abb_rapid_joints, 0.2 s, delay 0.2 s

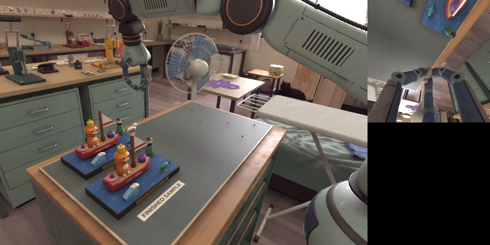R joints -6 56 36 -14 81 12, 693 7 210, 5 -23 -97, 100 -6 7, 12, tips 0 -15 147, 12 7 146, -11 6 146. Torso joints 313. Base. Camera 145 513 433, 51 -74 -44, -80 -60 6
MoveAbsJ [-5.5,56.1,36.5,-14.4,81.0,11.7], vmax, fine, tool0;
g_MoveTo 11.7;
Set_thumb [0.0,-15.0,146.6];
Set_index [12.1,7.3,145.8];
Set_middle [-10.8,5.8,146.1];
Set_torso [313.3];
Set_base [0.0,0.0,0.0];

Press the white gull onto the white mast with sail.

MoveAbsJ [-5.5,56.0,36.7,-14.4,80.9,11.6], vmax, fine, tool0;
g_MoveTo 0.0;
Set_thumb [0.0,-7.3,143.5];
Set_index [7.4,2.5,142.9];
Set_middle [-5.0,-0.7,142.2];
Set_base [1.1,59.7,0.0];
